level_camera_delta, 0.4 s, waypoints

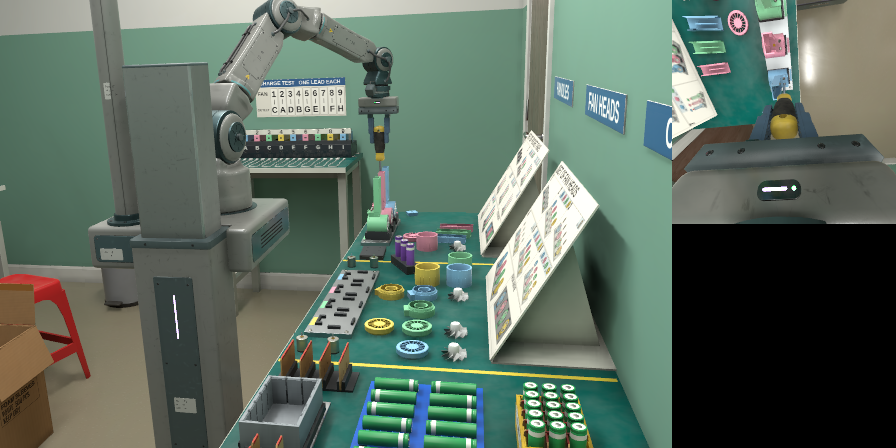R 119 225 1886, 0 100 -1, -97 1 23, 31. Base. Camera 1285, -1 24 97, 100 4 0

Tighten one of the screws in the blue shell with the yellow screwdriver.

R502500501501396501469 B500500500
